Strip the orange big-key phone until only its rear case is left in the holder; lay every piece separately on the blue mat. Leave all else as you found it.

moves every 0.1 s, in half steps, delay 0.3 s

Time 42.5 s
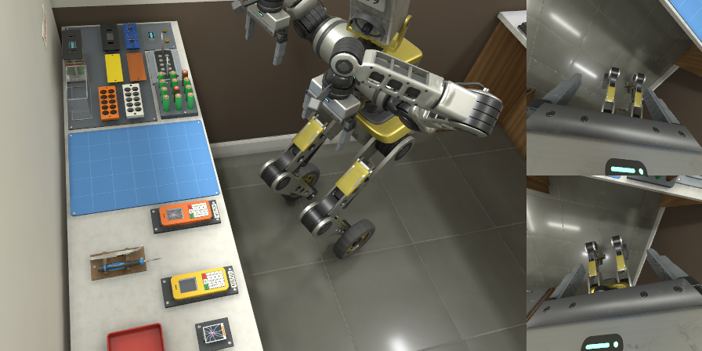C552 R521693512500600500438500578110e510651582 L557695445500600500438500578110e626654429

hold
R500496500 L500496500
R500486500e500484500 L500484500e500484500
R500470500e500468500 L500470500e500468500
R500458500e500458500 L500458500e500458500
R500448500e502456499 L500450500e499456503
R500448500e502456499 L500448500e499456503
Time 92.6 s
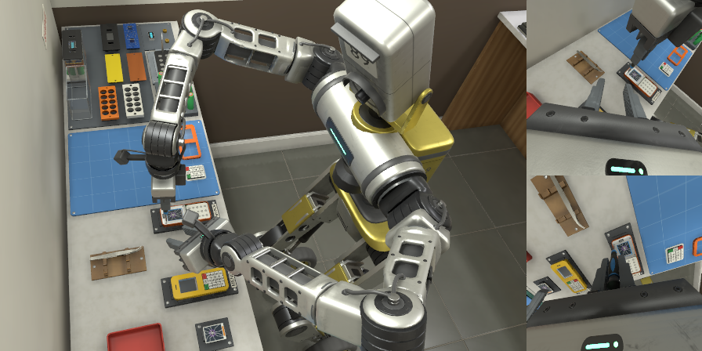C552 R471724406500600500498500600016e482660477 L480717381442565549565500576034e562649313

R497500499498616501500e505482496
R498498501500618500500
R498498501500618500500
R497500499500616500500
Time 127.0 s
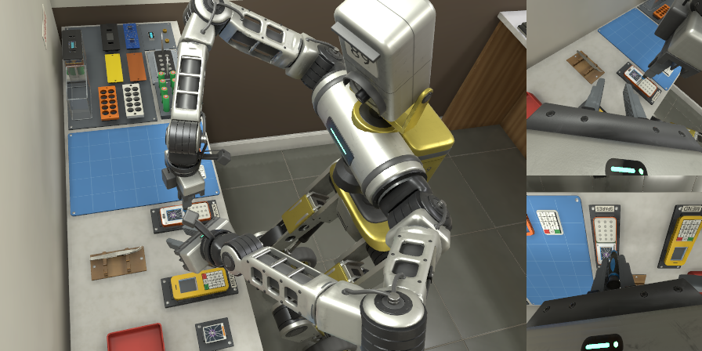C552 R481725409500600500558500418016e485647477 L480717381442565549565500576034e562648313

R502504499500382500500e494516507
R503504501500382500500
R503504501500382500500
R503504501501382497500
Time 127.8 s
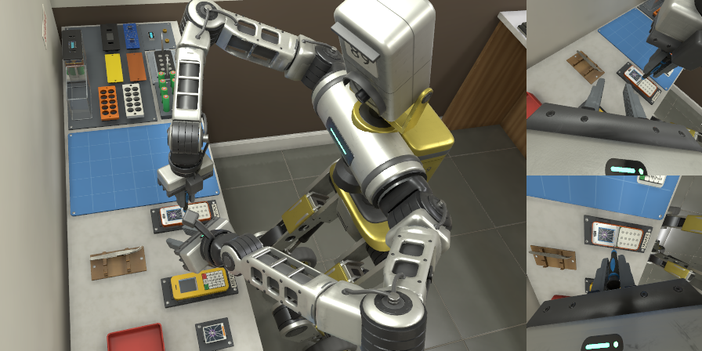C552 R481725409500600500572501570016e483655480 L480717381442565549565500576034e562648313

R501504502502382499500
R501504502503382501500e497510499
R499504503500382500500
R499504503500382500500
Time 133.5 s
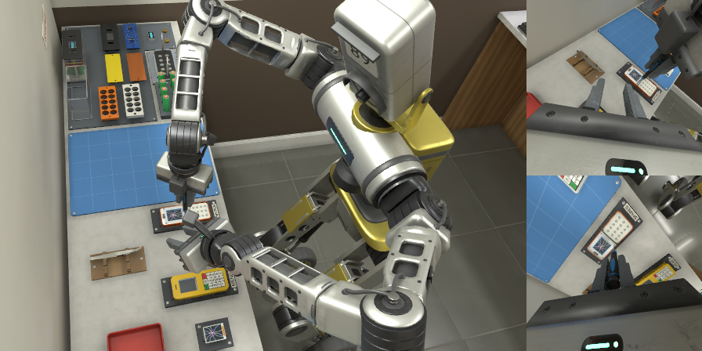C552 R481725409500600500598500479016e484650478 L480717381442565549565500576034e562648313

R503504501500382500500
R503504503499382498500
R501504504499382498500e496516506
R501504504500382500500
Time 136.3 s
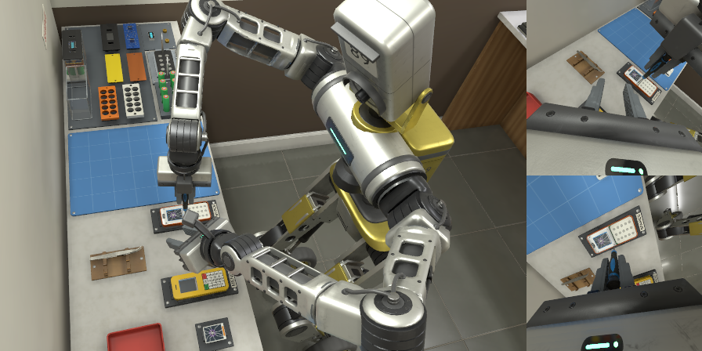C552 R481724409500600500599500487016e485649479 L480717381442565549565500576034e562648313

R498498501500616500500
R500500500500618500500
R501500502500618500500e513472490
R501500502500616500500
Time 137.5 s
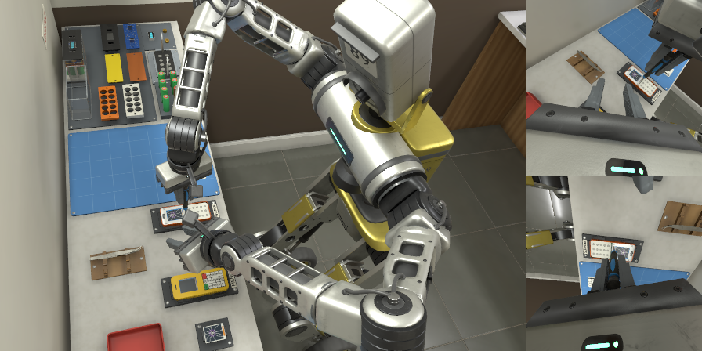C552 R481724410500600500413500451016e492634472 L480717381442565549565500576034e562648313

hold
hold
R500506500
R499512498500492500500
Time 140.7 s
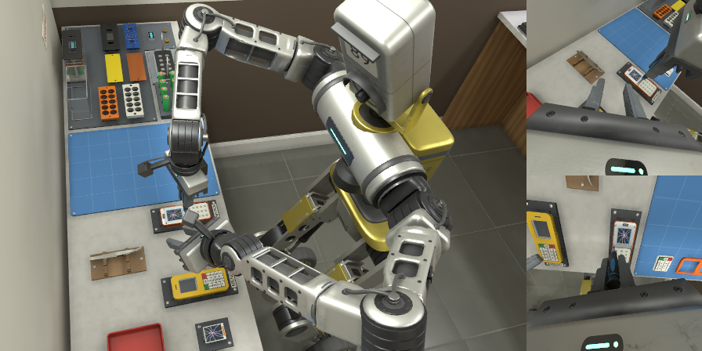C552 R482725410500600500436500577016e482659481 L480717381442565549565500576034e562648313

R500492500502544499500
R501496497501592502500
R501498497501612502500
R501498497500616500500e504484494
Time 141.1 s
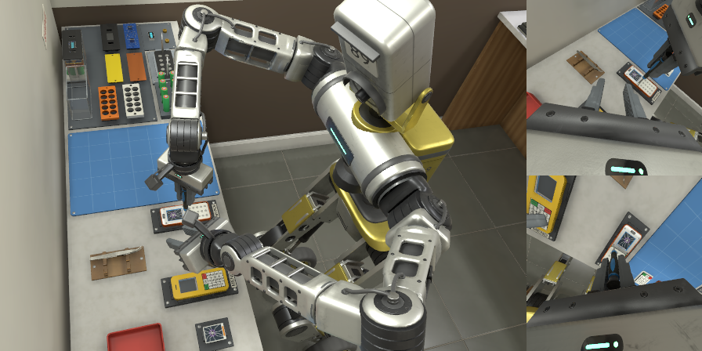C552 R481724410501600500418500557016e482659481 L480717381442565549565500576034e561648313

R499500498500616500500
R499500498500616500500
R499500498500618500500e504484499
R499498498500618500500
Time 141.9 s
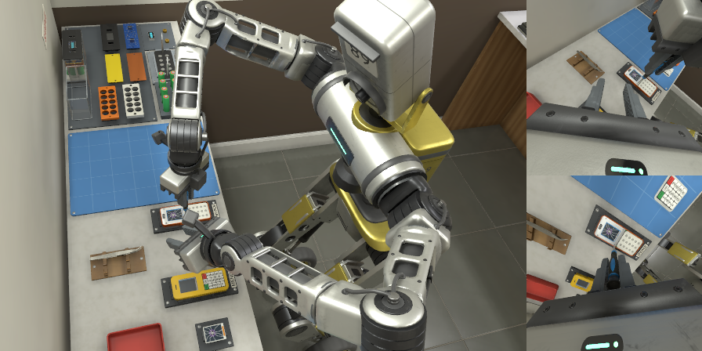C552 R481724409500600500568500573016e483654479 L480717381442565549565500576034e562648313

R497500499500616500500
R498500501500616500500e509478495
R498498501501616502500
R498498501500616500500
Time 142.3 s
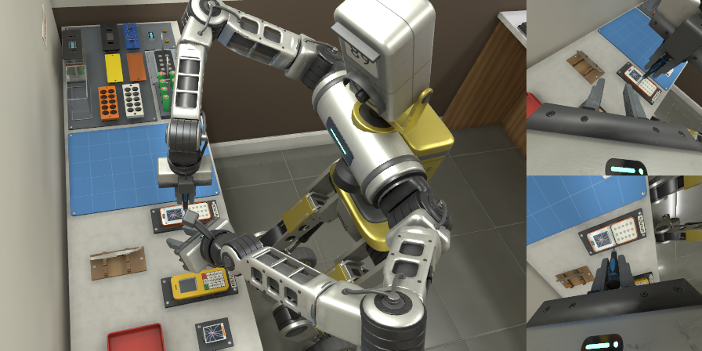C552 R481724409500600500600500506016e484651479 L480717381442565549565500576034e562648313

R498498501500618500500
R499500503502618499500e512474491
R501500502500616500500
R501500502500616500500
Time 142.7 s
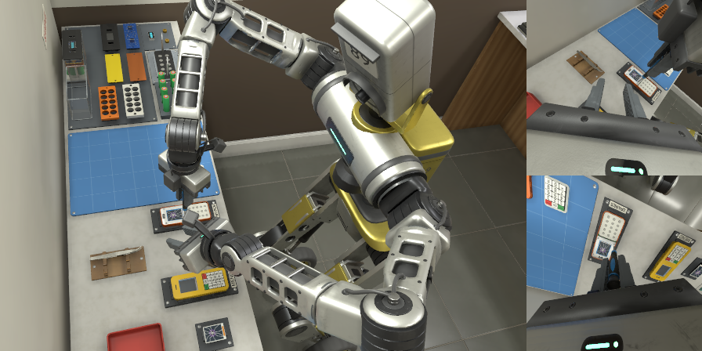C552 R481724409500600500570500428016e486646478 L480717381442565549565500576034e562648313

R501498502500616500500
R499498503502616499500e518470485
R501500502502616499500
R500500500500618500500e507488495
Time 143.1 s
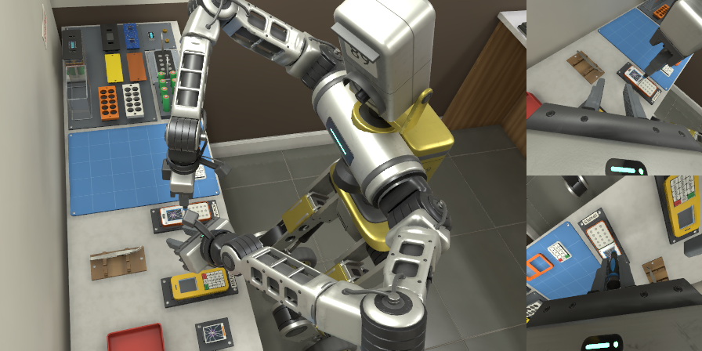C552 R481724410500600500490500400016e488641476 L480717381442565549565500576034e562648313

R503500501500618500500
R503500501500608500500
R502498499500568500500
R500498500500526500500
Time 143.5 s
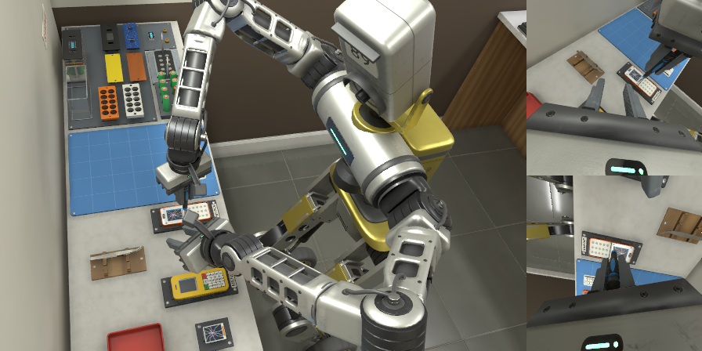C552 R481724410500600500412500453016e491636473 L480717381442565549565500576034e562648313

hold
hold
hold
R500510500
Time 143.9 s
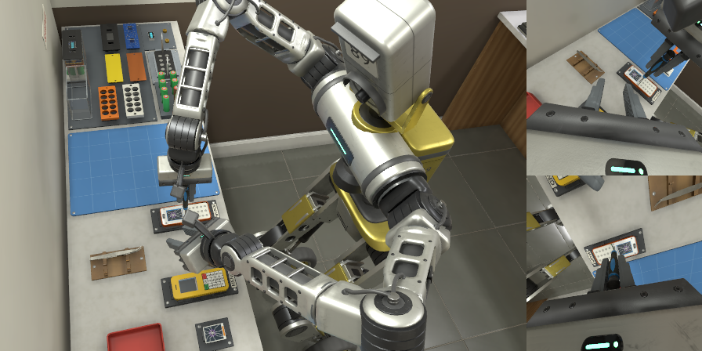C552 R481723410500600500402500482016e493633472 L480717381442565549565500576034e562648313

R500516500500490500500
R500512500500450500500
R499504498500408500500
R499504498500388500500
R500504500500382500500
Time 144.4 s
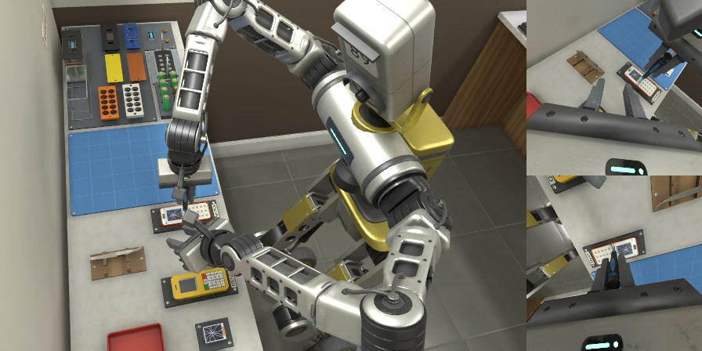C552 R481725410500600500406500467016e492635472 L480717381442565549565500576034e562648313

R500504500499382498500
R500504500499382498500
R500504500500382500500
R499504498500380500500e490522506
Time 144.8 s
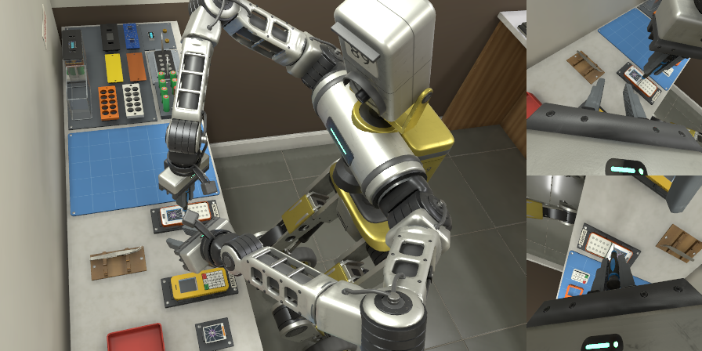C552 R481725410500600500453500412016e489640475 L480717381442565549565500576034e562648313

R499504498500380500500
R499504498500382500500
R502504499499382498500
R502504499499382498500
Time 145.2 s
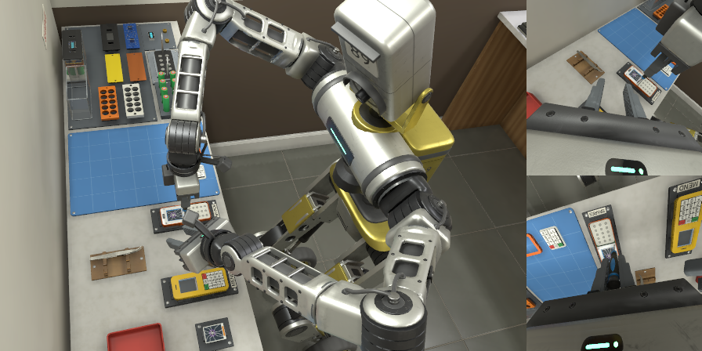C552 R481725409500600501547501412016e486646477 L480717381442565549565500576034e562648313

R502504499499382498500e494518507
R502504499499382498500
R503504501499382498500
R503504501499380498500
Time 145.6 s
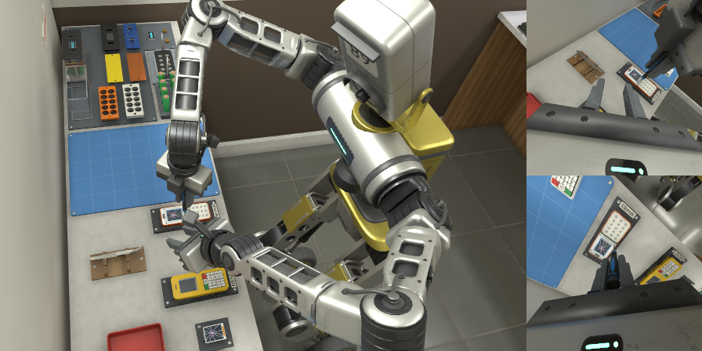C552 R481725409500600500595500468016e484650478 L480717381442565549565500576034e562648313

R503504501500380500500e495514504
R503504503500382500500
R501504504500382500500
R501504504502382499500
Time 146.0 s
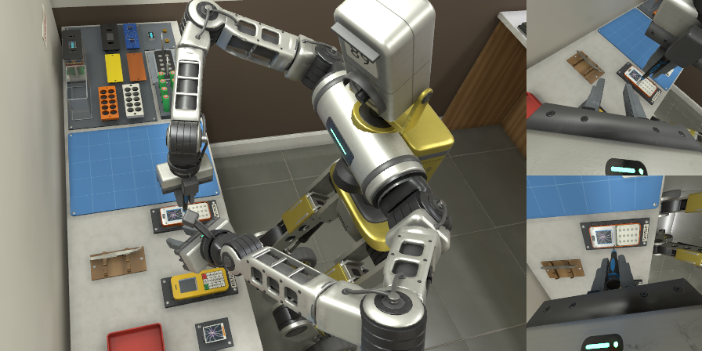C552 R481725409500600500585500552016e483654479 L480717381442565549565500576034e562648313

R500504504502382499500e498510501
R500504504502382499500
R500504504502380499500
R500504504502380499500
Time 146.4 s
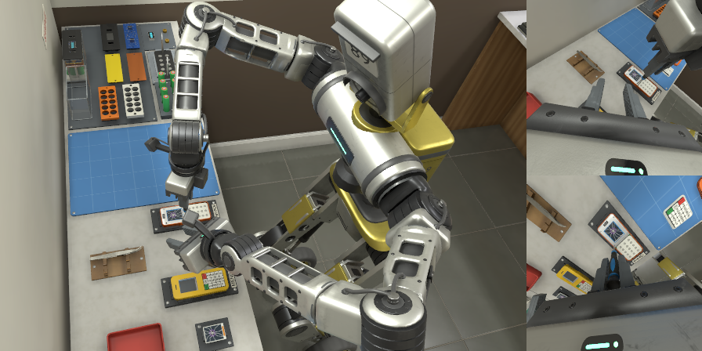C552 R482725409499600500516500599016e482657480 L480717381442565549565500576034e561648313

R499504503502382499500
R499504503502390499500e498508501
R499498503502430499500
R499494503502482499500
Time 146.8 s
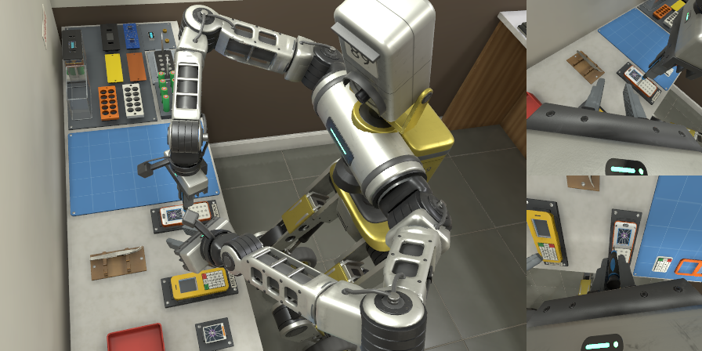C552 R481725410500600500427500568016e481661481 L480717381442565549565500576034e562648313

R500492500500544500500
R502494499500590500500
R501496504500612500500
R498498507500618500500e504482505
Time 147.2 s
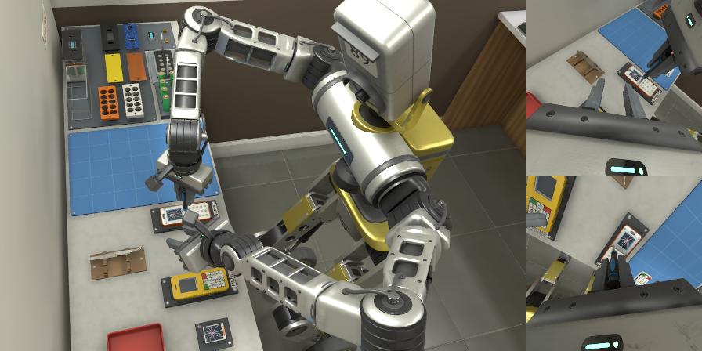C552 R481724410500600500412500548016e481661481 L480717381442565549565500576034e562648313

R497500508500618500500
R497500508500618500500
R497500508500618500500
R495500510500618500500e506482504
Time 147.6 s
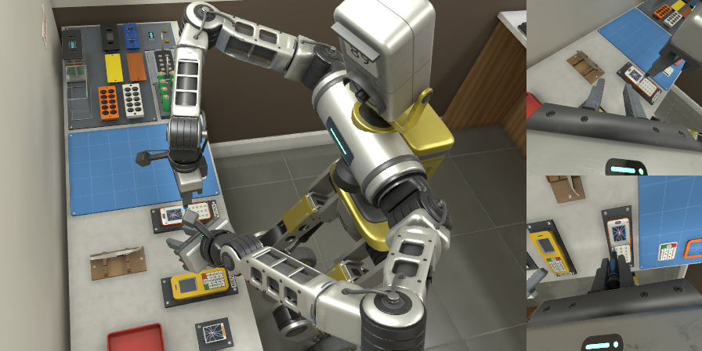C552 R481724411500600500476500597016e482658482 L480717381442565549565500576034e562648313

R495500510502618499500
R495500508500618500500
R495500508501618502500
R495500510500618500500e506482504
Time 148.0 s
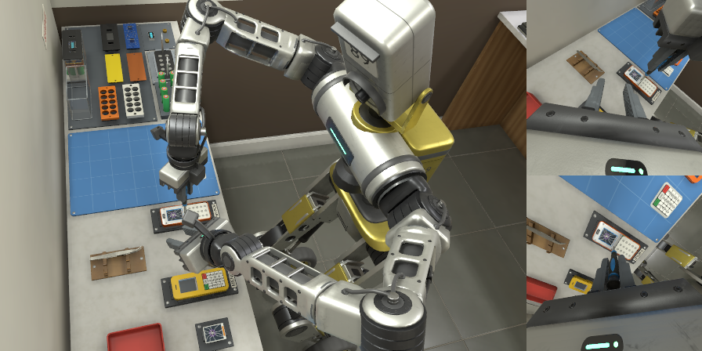C552 R480724413500600500559500581016e483655483 L480717381442565549565500576034e561648313

R495500510500618500500e507480506
R495500510500618500500e506482504
R495500510502618499500e507482506
R494500513502618499500e508482503
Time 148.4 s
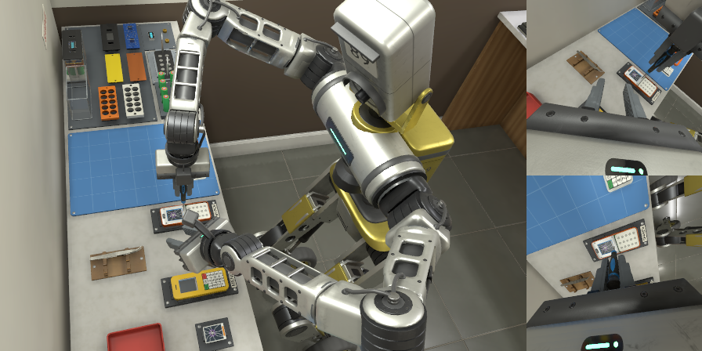C552 R479724415500600500600500506016e484652485 L480717381442565549565500576034e562648313

R495500510500618500500e508482503
R496500512501616502500e508480503
R496500512501616502500e510480503
R498500511500618500500e509482501
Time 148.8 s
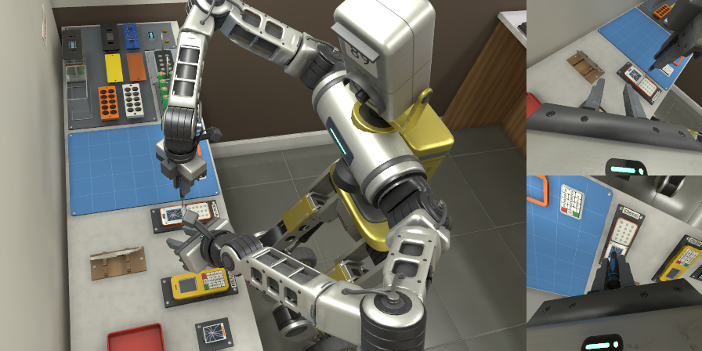C552 R478724417500600500560500420016e486647486 L480717381442565549565500576034e562648313

R498500507500618500500e510478498
R500500504502618499500
R501500502500618500500
R501500502500618500500
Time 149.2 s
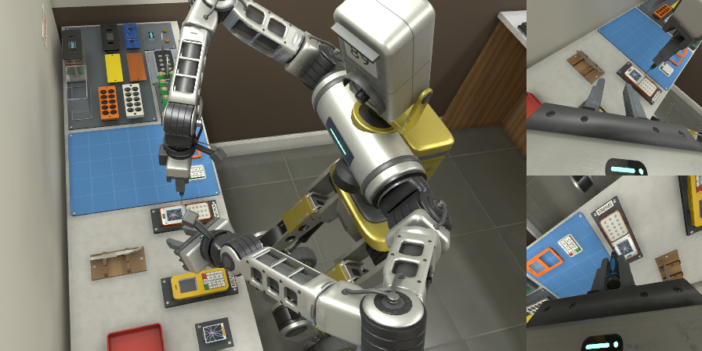C552 R478724420500600500488500401016e487644486 L480717381442565549565500576034e562648313

R503500501500618500500e515470483
R502500499500610500500
R500498500500568500500
R501500502500526500500
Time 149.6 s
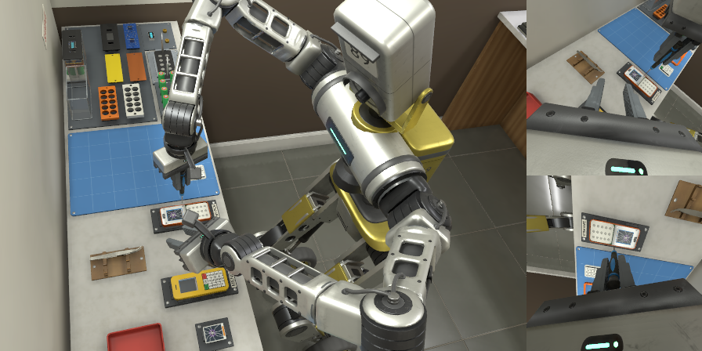C552 R478724420500600500411500455016e490637484 L480717381442565549565500576034e562648313

R500500500
hold
hold
hold
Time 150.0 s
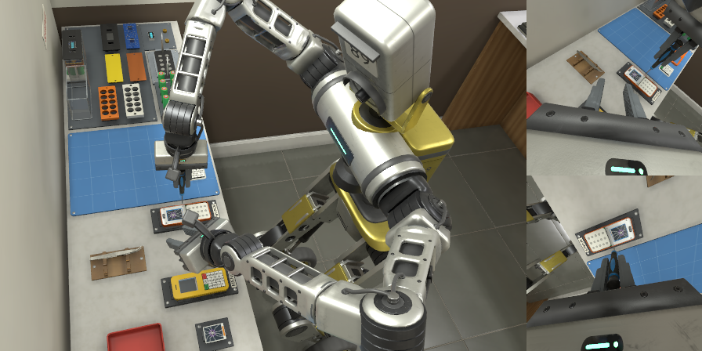C552 R478724420500600500401500485016e492635482 L480717381442565549565500576034e561648313

R502508499
R504514499502492499500
R502512499502452499500
R499504498499408498500
R498504501497386499500
R498504501497382499500
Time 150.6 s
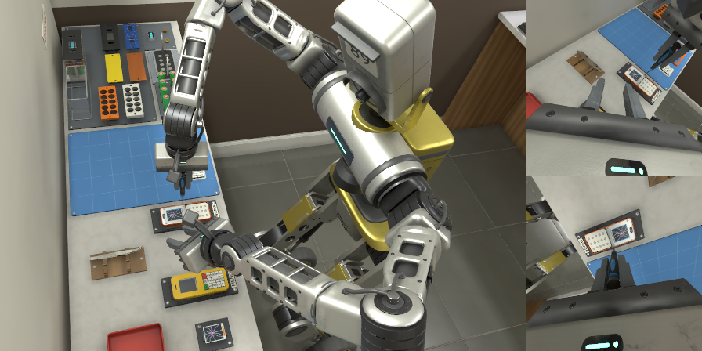C552 R478726420500600500402500482016e491636482 L480717381442565549565500576034e561648313

R497504499500382500500
R497504499500382500500e491520505
R499504498498380501500
R500504500497380499500
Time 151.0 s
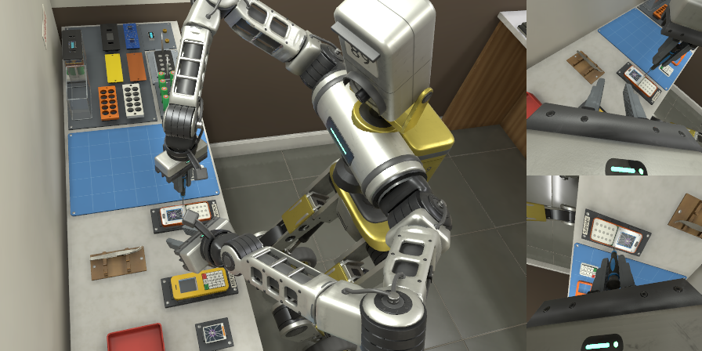C552 R478726420501600500441500419016e488641485 L480717381442565549565500576034e561648313

R499504498497382499500
R499504498497382499500
R499504498498382501500e494518507
R500504500497382499500
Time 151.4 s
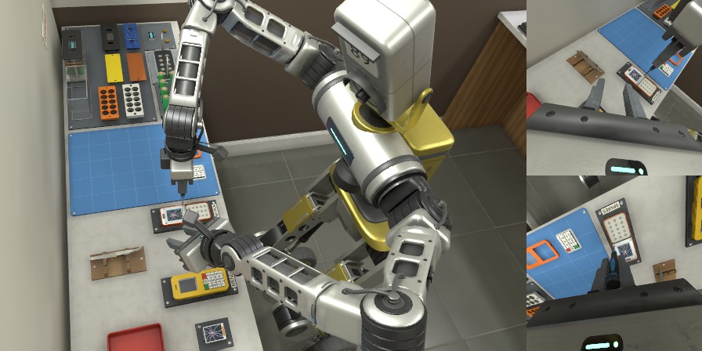C552 R478726420500600501534500406016e486647487 L480717381442565549565500576034e562648313

R502504499499382498500
R502504499499380498500
R502504499499380498500e496514506
R503504501499382498500
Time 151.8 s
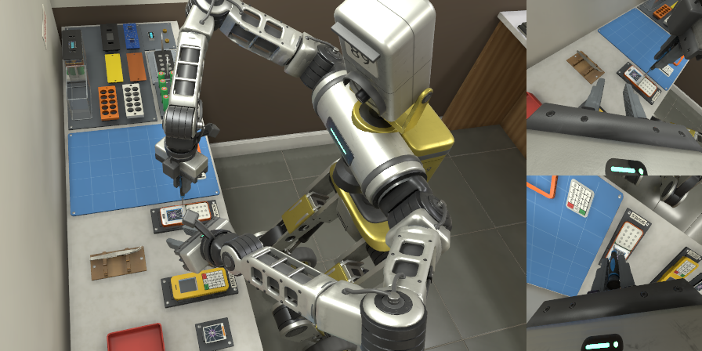C552 R478726419500600500594500465016e485651488 L480717381442565549565500576034e562648313

R503504501499382498500
R503504501499382498500
R501504502499382498500e498510505
R501504504499382498500
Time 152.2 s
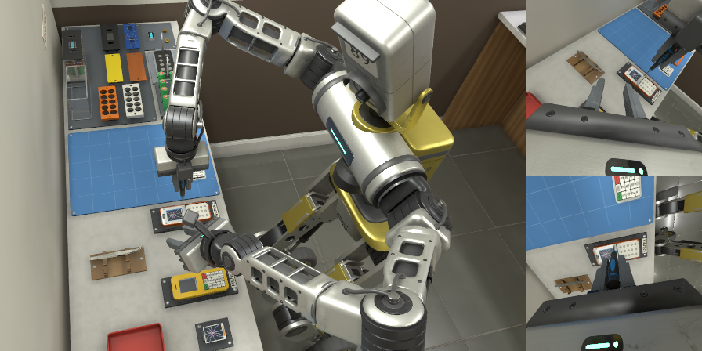C552 R479726419500600501587500549016e484654489 L480717381442565549565500576034e562648313

R501504504499382498500
R501504504499380498500
R501504502499380498500e498512505
R499504503500382500500
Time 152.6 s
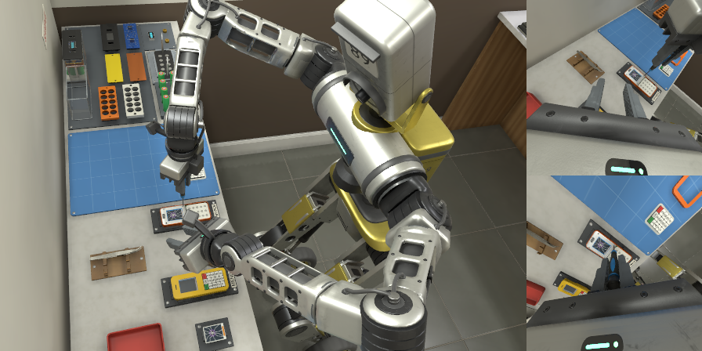C552 R479726419500600500529500596016e483656490 L480717381442565549565500576034e562648313

R499504503500382500500
R499502503499390498500
R499498503500430500500
R500494500500480500500
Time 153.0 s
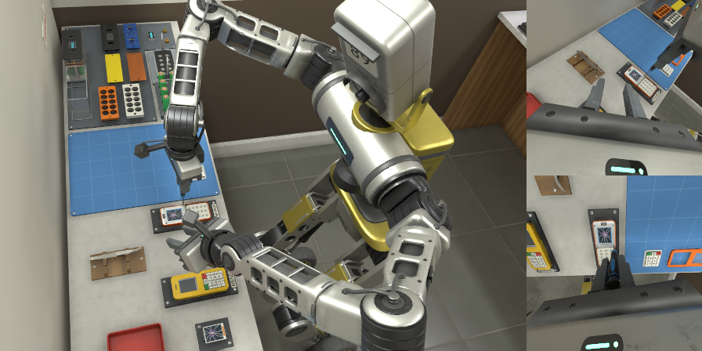C552 R479725420500600500445500584016e483659491 L480717381442565549565500576034e562648313

R500492500500542500500e503486497
R501496497500590500500e503482497
R501498497500612500500
R502500499500616500500
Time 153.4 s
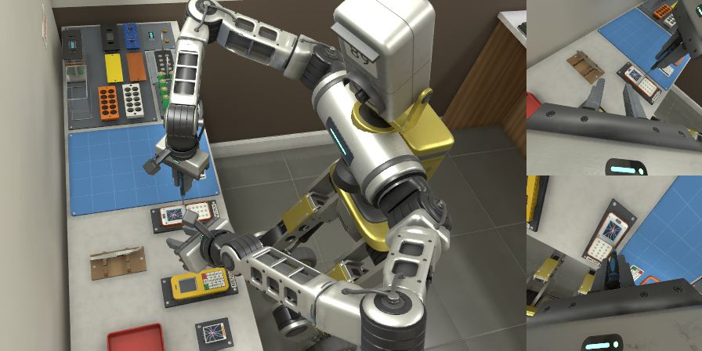C552 R479725420500600500413500550016e483660491 L480717381442565549565500576034e562648313

R500500500500618500500e503486497
R499500498502618499500
R499498498502616499500
R499500498500616500500
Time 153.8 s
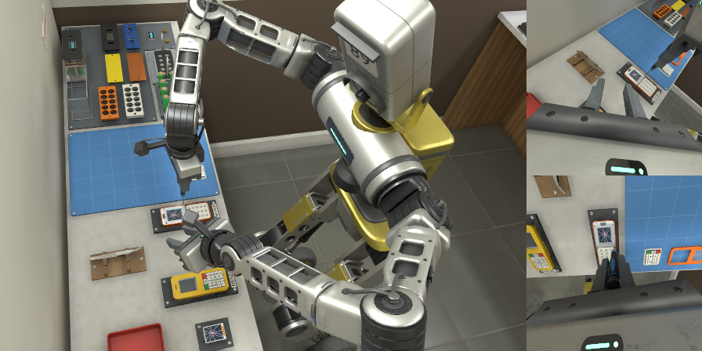C552 R479725420500600500477500597016e483657491 L480717381442565549565500576034e561648313

R499500498501616502500e505482496
R499500498501618502500
R497498499500618500500
R497498499500616500500e505484496
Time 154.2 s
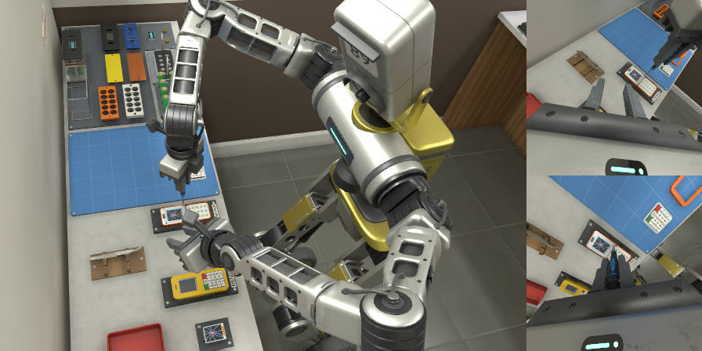C552 R479724419501600500551499586016e484655490 L480717381442565549565500576034e561648313

R498500501502616499500
R500500500502616499500
R498500501501618502500e507480495
R498500501501618502500
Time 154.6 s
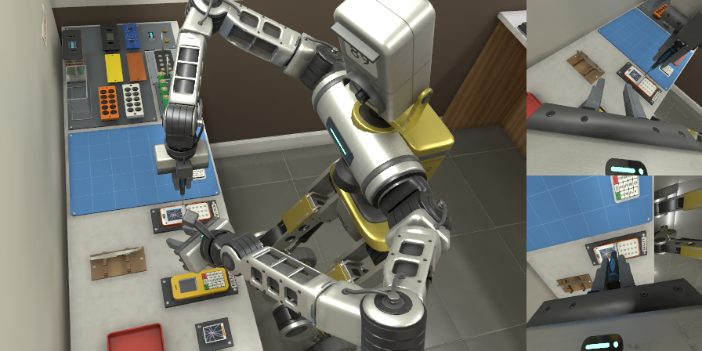C552 R478724419500600500599500517016e485652489 L480717381442565549565500576034e562648313

R498498501500616500500
R499498503500616500500e509478495
R499498503500616500500
R501500502502616499500
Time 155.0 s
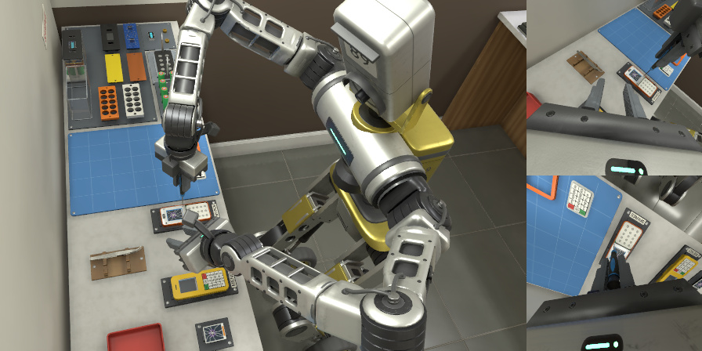C552 R478724419500600500577500436016e486648488 L480717381442565549565500576034e562648313

R501500502502618499500
R501500502503618501500e512472487
R501500502501616502500
R502498499500616500500e504492499
